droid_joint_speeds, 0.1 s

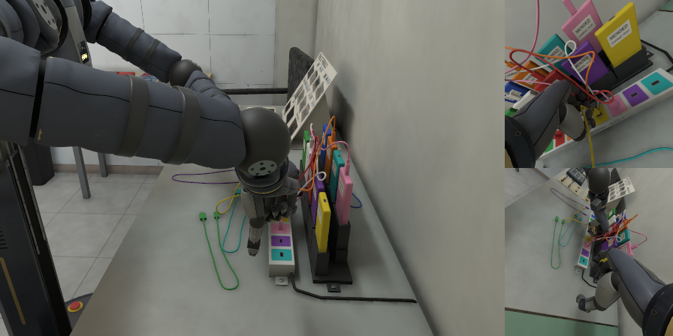R joints 21 92 -41 103 124 -52 -70, 403 -411 913, -1 0 -100, 43 90 0, 44, tips 15 6 120, 15 87 121, 7 44 74, -10 41 66, -21 39 59. L joints 57 -4 -88 75 18 -71 75, 518 -168 805, 5 -3 -100, -97 25 -6, 0, tips 17 -38 106, 19 -53 108, 7 -45 63, -10 -42 56, -22 -42 51. Torso joints 706. Base. Camera 279 -889 1265, 21 88 -44, 97 -23 1

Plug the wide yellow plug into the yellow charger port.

[0.00, -0.01, 0.00, -0.01, 0.00, -0.01, 0.00, 0.54, 0.000, 0.000, 0.000, 0.000, 0.000, 0.000, 0.000, 0.000, 0.000, 0.000, 0.000, 0.000, 0.000, 0.000, 0.000, -0.05, -0.04, -0.02, -0.08, -0.05, 0.05, 0.02, 1.00, 0.000, 0.000, 0.000, 0.000, 0.000, 0.000, 0.000, 0.000, 0.000, 0.000, 0.000, 0.000, 0.000, 0.000, 0.000, 0.000, 0.000, 0.000, 0.00]
